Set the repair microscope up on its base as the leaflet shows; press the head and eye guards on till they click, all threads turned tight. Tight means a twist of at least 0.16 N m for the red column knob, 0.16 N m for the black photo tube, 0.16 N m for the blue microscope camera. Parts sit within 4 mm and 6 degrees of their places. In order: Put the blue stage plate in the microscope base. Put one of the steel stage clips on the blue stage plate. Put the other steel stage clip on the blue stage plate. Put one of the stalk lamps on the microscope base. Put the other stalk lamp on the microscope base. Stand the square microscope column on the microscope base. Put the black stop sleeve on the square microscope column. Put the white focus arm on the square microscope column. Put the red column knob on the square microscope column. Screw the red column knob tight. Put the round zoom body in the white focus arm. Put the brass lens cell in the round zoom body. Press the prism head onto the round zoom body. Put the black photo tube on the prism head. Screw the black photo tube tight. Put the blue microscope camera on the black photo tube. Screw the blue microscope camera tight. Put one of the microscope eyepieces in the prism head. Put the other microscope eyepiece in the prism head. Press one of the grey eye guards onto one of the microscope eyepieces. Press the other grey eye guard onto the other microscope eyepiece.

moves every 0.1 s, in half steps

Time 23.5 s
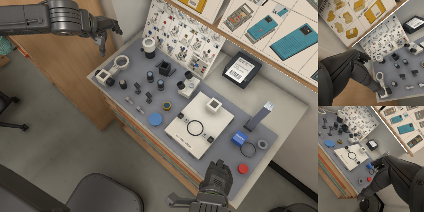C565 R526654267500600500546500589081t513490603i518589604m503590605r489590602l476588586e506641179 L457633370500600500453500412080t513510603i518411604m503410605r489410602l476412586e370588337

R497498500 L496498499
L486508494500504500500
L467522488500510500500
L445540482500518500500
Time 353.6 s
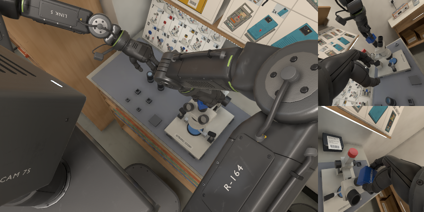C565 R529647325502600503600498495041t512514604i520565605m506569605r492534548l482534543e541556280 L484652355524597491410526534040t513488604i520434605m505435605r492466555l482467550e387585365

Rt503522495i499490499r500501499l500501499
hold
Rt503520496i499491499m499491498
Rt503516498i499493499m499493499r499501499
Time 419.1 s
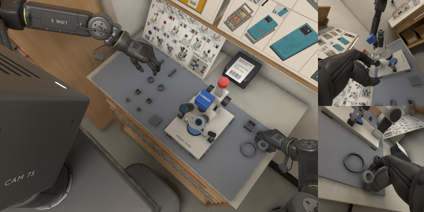C565 R593714307500600500447500585035t513514605i520563606m506560606r492534556l482533550e568627243 L485652355524597491410526534038t513486604i519435605m505435605r491466555l482467550e383595363

Ri500493500
Ri500496500
Rt501508499i500497499m500496499r500500499l500500499
Rt502513498i500496498m500494498r500500497l500500498
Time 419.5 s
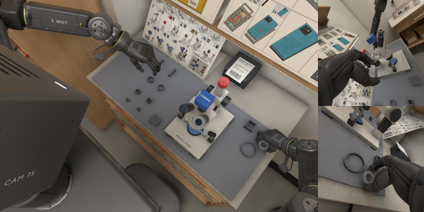C565 R593714307500600500447500585034t512513605i520559606m506561605r492534556l482533550e568627243 L485652355524597491410526534038t513486604i519435605m505435605r491466555l482467550e383595363

hold
Rt501513498i499493499m500494499l501500498
Rt501515497i499492498m499493498r500500498l501500498
Rt501516497i499491498r500500498
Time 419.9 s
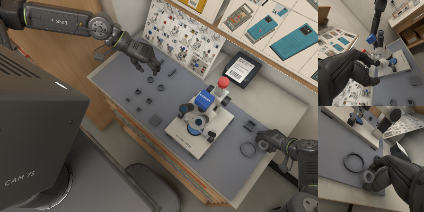C565 R593714307500600500447500585032t513515605i520559606m506559605r492534553l483533548e568627243 L485652355524597491410526534038t513486604i519435605m505435605r491466555l482467550e383595363

Rr500500498l500500498
Rm500493498r500500498l500500498
Rr500500498
hold
Rr499500498l500501498
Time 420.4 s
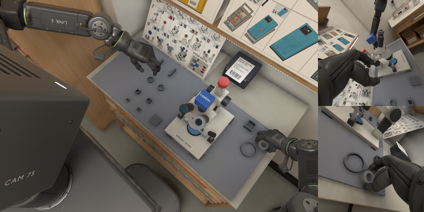C565 R593714307500600500447500585031t513515605i521558605m505559605r492534550l483533545e568627243 L485652355524597491410526534038t513486604i519435605m505435605r491466555l482467550e383595363

R496494498
R496474498501496497500
R494448499501490494500
R487418498501482490500i498492498r500501499l500501499
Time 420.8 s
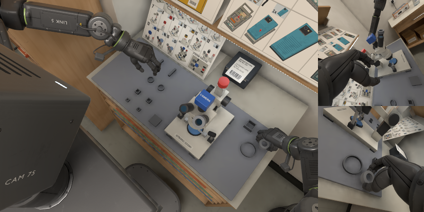C565 R592708307502600501444501583031t513515605i521558605m505559605r491534548l482534543e570624240 L485652355524597491410526534038t513486604i519435605m505435605r491466555l482467550e383595363

R476398499503474486500
R462384500504468483500t502519496i498491498m500492498
R449378501503464482500t502521495i499490497m500491497r500501499
R436378502503464482500t502523494i499489497m500490496
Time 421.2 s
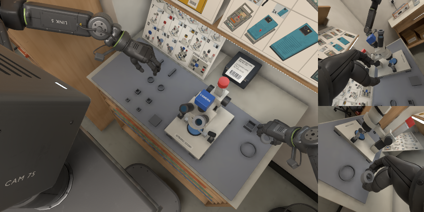C565 R586689307513599504430506571031t513515604i520558605m506559605r492535547l482535543e576611231 L485652355524597491410526534038t513486604i519435605m505435605r491466555l482467550e383595363

R427380503503464482500r500501500
R418386503503464482500r500501500e509428473
R413390504505462481500m499490497e507428484
R408394503505462481500
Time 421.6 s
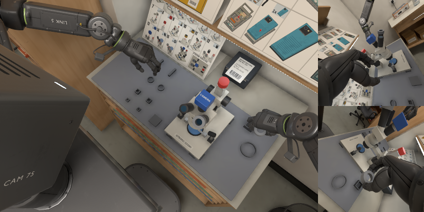C565 R573670309523597510418514555031t513516604i520558605m505559605r492536547l482535543e578598225 L485652355524597491410526534038t513486604i519435605m505435605r491466555l482467550e383595363

R403398503503462482500
R400402505502464480500
R397406504502464480500
R394412506502462480500
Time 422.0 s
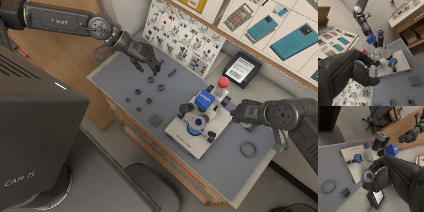C565 R557654310531593518410523537031t513516604i520558605m505559605r492536547l482535543e578588226 L485652355524597491410526534038t513486604i519435605m505435605r491466555l482467550e383596363

R389416507503462482500e493444539
R385420507505462481500
R382426507505464481500
R377436505504464479500
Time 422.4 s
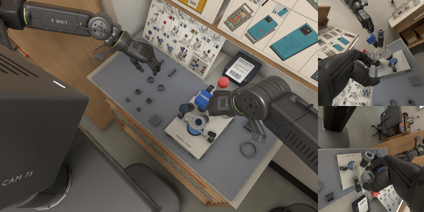C565 R538640312537589528407534518031t513516604i520558605m505559605r492536547l482535543e576579233 L485652355524597491410526534038t513486604i519435605m505435605r491466555l482467550e383595363

R377446505502464480500e473442582
R380462508503466482500e467448588
R390480509502468485500e463458588
R407508510503472486500
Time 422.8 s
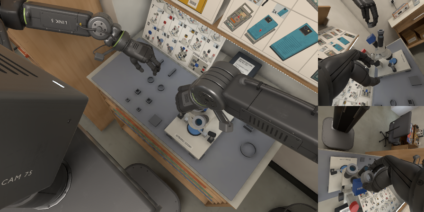C565 R518634314541584536410544500031t513516604i520559605m505559605r492536547l482535543e571569247 L485652355524597491410526534038t513486604i519435605m505435605r491466555l482467550e383595363

R428532509503474489500
R452554506503476489500
R472566503503478489500
R488562503504482491500
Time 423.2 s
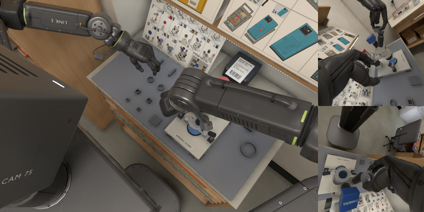C565 R510643317541580543414550489031t513516604i520559605m505559605r492536547l482535543e567571259 L485652355524597491410526534038t513486604i519435605m505435605r491466555l482467550e383595363

R497550502503486493500
R500530500
Rt500515497i499492498m500493497
hold
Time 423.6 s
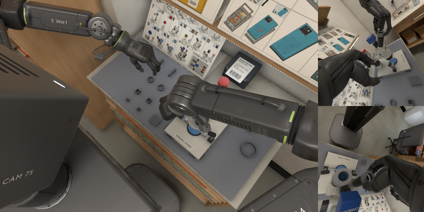C565 R510648317541579545416552485031t512515604i520559605m505559605r492536547l482535543e566574262 L485652355524597491410526534038t513486604i519435605m505435605r491466555l482467550e383595363

hold
Rt501516497
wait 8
R502500496499500498500
R502502496
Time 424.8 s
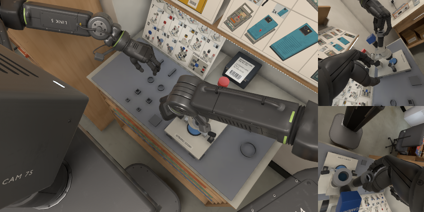C565 R510648317541579545416552485031t512515605i520558605m505559605r492536547l482535543e566574262 L485652355524597491410526534038t513486604i519435605m505435605r491466555l482467550e383595363

R503504498
R503506501
R503506501
R503506501
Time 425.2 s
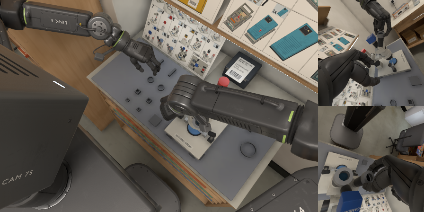C565 R511649318542579545416553485031t512515605i520558605m505559605r492536547l482535543e566575263 L485652355524597491410526534038t513486604i519435605m505435605r491466555l482467550e383595363

R504506500
R504506500
R504506500
hold
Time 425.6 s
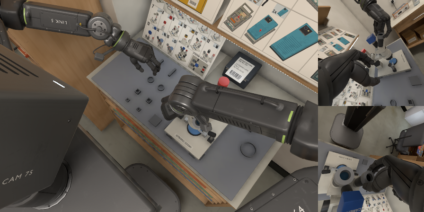C565 R511651318542579545416553485031t512515605i520558605m505559605r492536547l482535543e566576263 L485652355524597491410526534038t513486604i519435605m505435605r491466555l482467550e383595363

R501500497
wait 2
R502502499t503524494i498488497m500490497
R503504501t504527492i498487496m500488496
R506508501t504528492i498486496m500487496
R507510503t504531489i498484495m500486495e498500504
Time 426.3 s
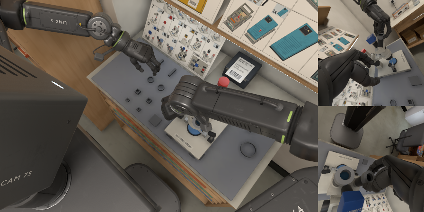C565 R511651318542579545416553485030t512516604i519558605m505559604r492536547l482535543e566576263 L485652355524597491410526534038t513486604i519435605m505435605r491466555l482467550e383595363

R508512505t504534487i498482495m499484494
R510514505t505538485i498481494m499483493
R511516507
hold
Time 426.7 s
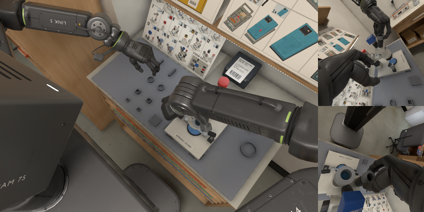C565 R511652319542579545416553485030t512516604i519558605m505558604r492536547l482535543e566576263 L484652355524597491410526534038t513486604i519435605m505435605r491466555l482467550e383595363

R511514507t504537486m499483494
R510512505
R508508502
R504502500
R503498498
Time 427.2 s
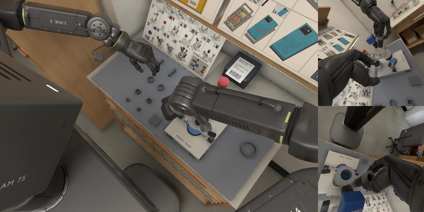C565 R511652319542579545416553485029t512516604i519557605m504558604r492536547l482535543e566576263 L484652355524597491410526534038t513486604i519435605m505435605r491466555l482467550e383595363

R502494496
hold
R500496496
R500498496
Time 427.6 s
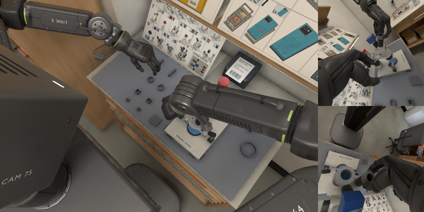C565 R512651318541579545416552485030t512516604i519558605m504559605r492536547l482535543e566575263 L485652355524597491410526534038t513486604i519435605m505435605r491466555l482467550e383595363

hold
Rt503530490i499485495m500486494
Rt503527492i499486496m500487495
Rt501514497i499493498m500493498
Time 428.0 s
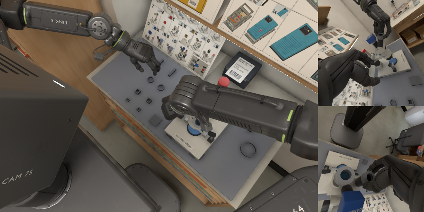C565 R511651318541579545416553485030t512516604i520558605m504559605r492536547l482535543e566575263 L485652355524597491410526534038t513486604i519435605m505435605r491466555l482467550e383595363

R501500497t500501500i499500500m500499500
Rt500499500i499501500m500501500
Rt500499500i500502500m500502500
R501498497t500499500i500502500m500502500
R500498496t500498500i500503500m500503500
R498496497t500494499i500508500m500508500r500500502l500500502
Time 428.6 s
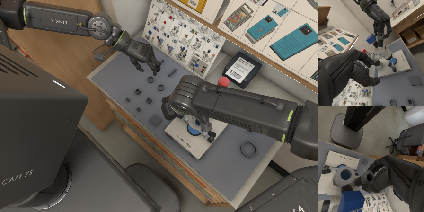C565 R512651318542579545416553485036t512513605i520561605m504562605r492536547l482535543e566575263 L485652355524597491410526534038t513486604i519435605m505435605r491466555l482467550e383595363

Rt501495500m501508500r500499503l500499502
R494488490t501498500m501505500r500498506l501498505
R486474481l500499503
R479460473r500500503
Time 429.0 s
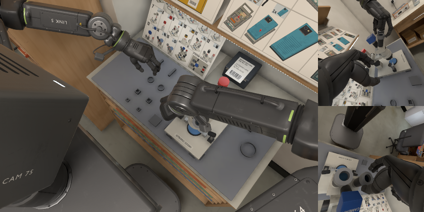C565 R510649317542579545416553485047t513509604i520568605m505569605r492534552l482533547e566574263 L485652355524597491410526534038t513486604i519435605m505435605r491466555l482467550e383595363

R476452468t500501500r500500502l500500501
R486454466500508504500r500500502l500500501
R510466466500518512500
R538480463499532522500l500500501
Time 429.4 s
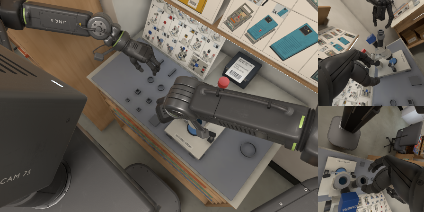C565 R509641312541580543414549490046t513509604i520568605m505569605r492534555l482533548e567570259 L484652355524597491410526534038t513486604i519435605m505435605r491466555l482467550e383595363

R565492458498542532500r500500501l500500501
R584498453498552539500l500500501e553538360
R594502450498558543500e544546342
R598504449499560545500l501499501e528550335
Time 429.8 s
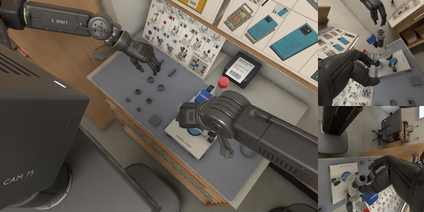C565 R522641304533589531406528518046t513509604i520568605m505569605r492534555l482533549e575575237 L485652355524597491410526534038t513486604i519435605m505435605r491466555l482467550e383595363

R599506451499560545500
R599508451501562544500
R602508452501562544500
R602512452501562544500
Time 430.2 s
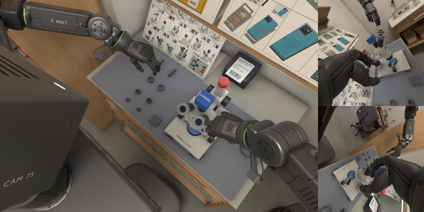C565 R539643295517596522414503551046t513509604i520568605m505569605r492534556l482532550e576585209 L485652355524597491410526534038t513486604i519435605m505435605r491466555l482467550e383595363

R602514452501562544500
R599520451501560544500
R596526453501558544500
R583532459502554541500
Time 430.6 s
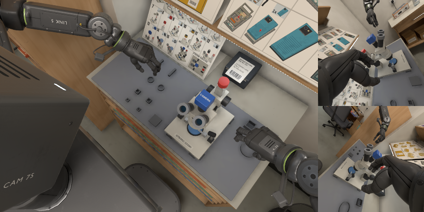C565 R555646287498598521439483577046t513509604i520568605m505569605r492534556l482532550e569592191 L485652355524597491410526534038t513486604i519435605m505435605r491466555l482467550e383595363

R567540468502548534500
R545536477501536525500
R523524488501522513500
hold
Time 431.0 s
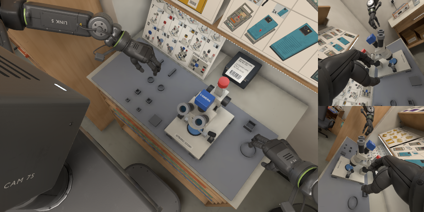C565 R562652284489597523458474587046t513509604i520568605m505569605r492534556l482532550e566595185 L485652355524597491410526534038t513486604i519435605m505435605r491466555l482467550e383595363

R501502497
hold
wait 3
R497498499
R496498500
